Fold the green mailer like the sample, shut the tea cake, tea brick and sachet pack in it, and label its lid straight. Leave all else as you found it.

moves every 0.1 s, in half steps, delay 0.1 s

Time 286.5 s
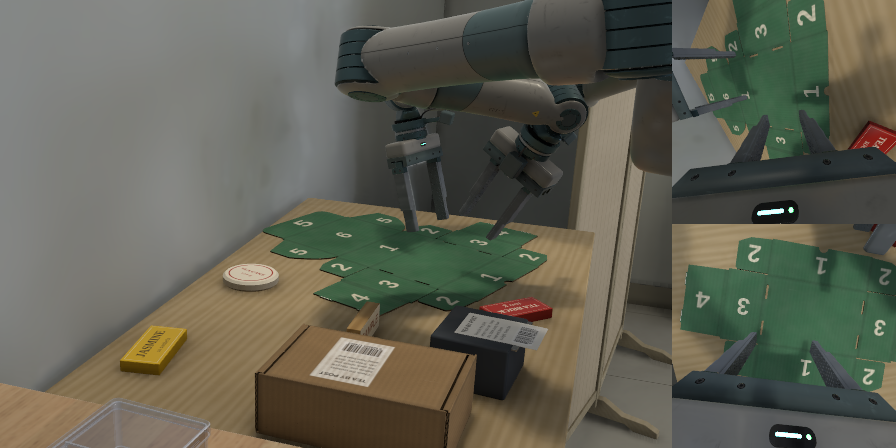C518 R553633655523596482437500422100e622562673 L569621614461586531567550445056e516544569

R536562460 L511582476
R519554478 L504540488
R506538491 L493494500
R502524496 L480462510
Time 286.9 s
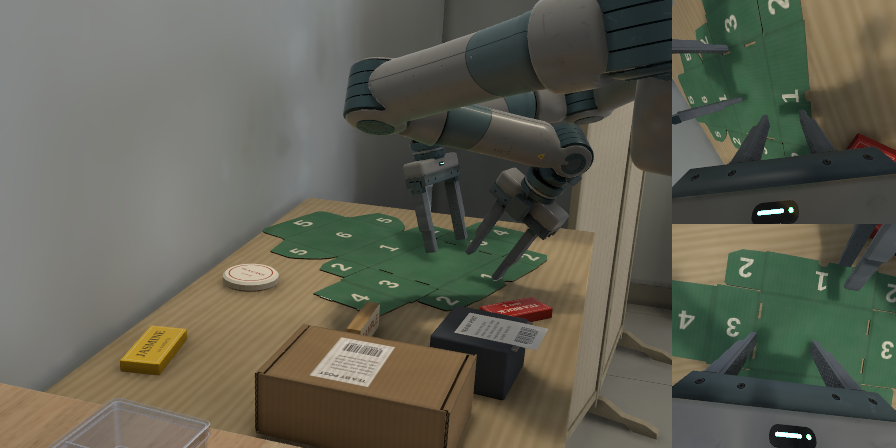C518 R560642648523595481437500422100e628568673 L571637610461587531567550445056e520554568

R501514497 L468448521
L459448529
L450454537505498504500
L446464542508500509500
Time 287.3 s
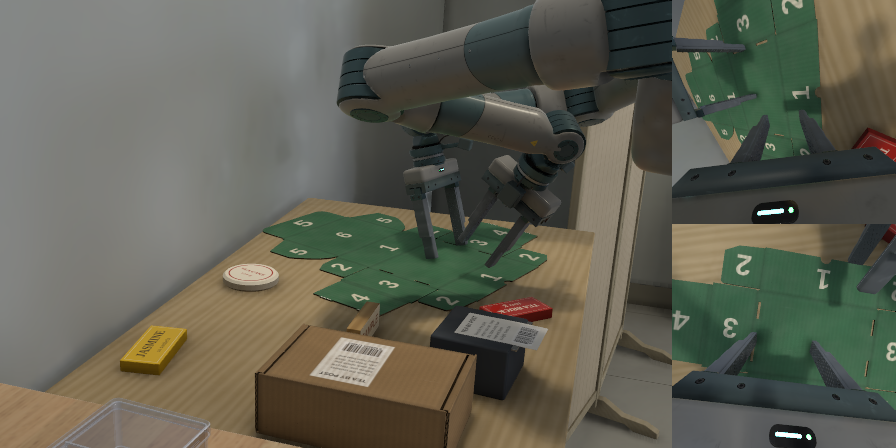C518 R560644648524595481437500422100e628569672 L567630613461587532567550445056e516548567

L441478545510500512500
R503510498500500500500 L439492546513500516500
L441510545514500517500
L448522541513500516500
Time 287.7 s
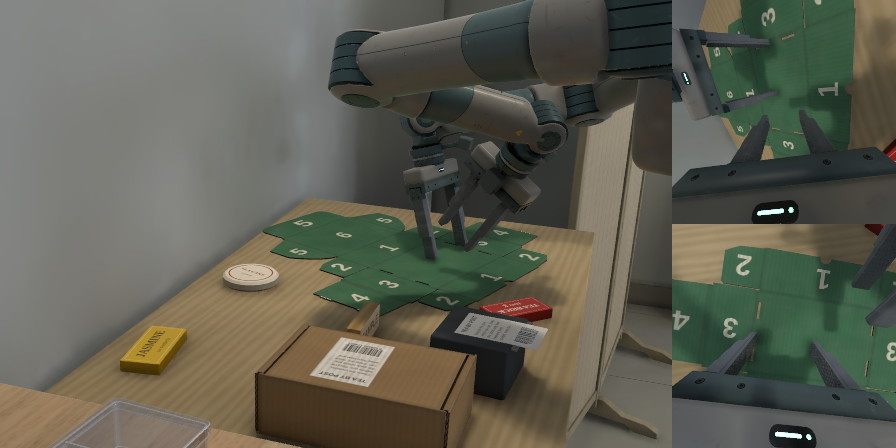C518 R560644648524595481437500422100e628569672 L558626620456582536564557448056e513543566

hold
L492502505503500501500
L520480483492500488500e491480497
L542462461483500478500
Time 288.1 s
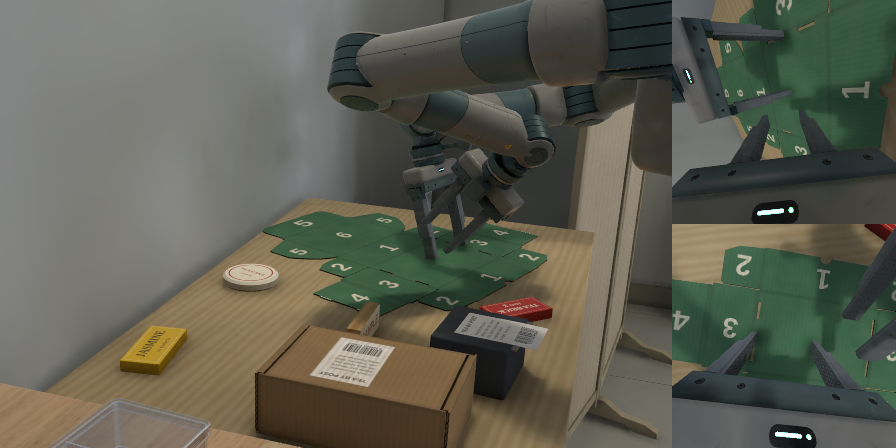C518 R560644648524595481437500422100e628569672 L551628625451578539560563451056e513545566

L556450440476500470500
L563450421473500465460
L561468396478502462460
L558488384485504462460
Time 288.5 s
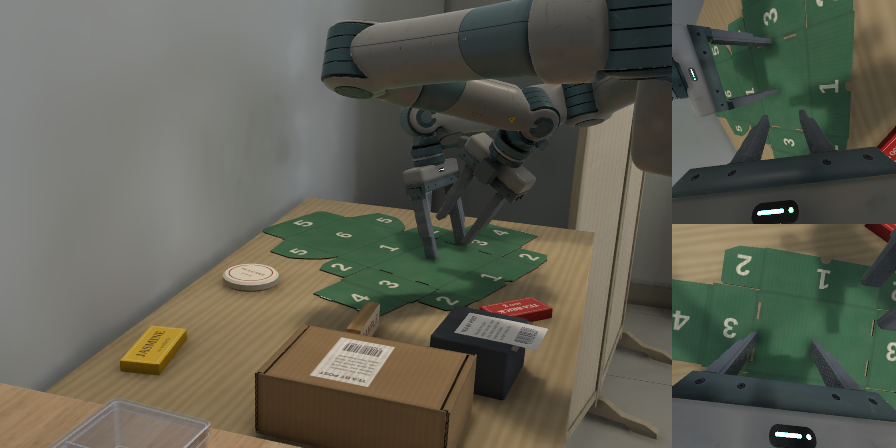C518 R560644648524595481437500422100e628569672 L559622617463588530568548445052e510539564

L542500406493504471479
hold
L509500480498500494500
hold
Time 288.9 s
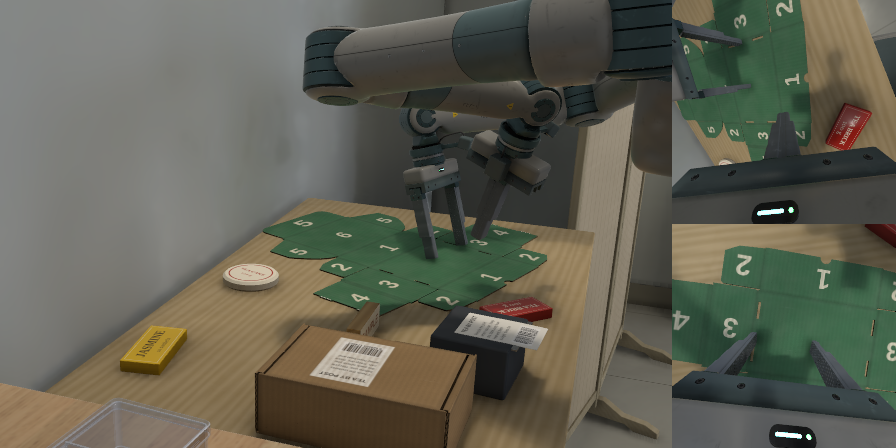C518 R560644648524595481437500422100e628569672 L567620602479594526574532441000e503542555

L501500497
hold
hold
hold
R482482516500502500490 L512524507492500495540e507508507
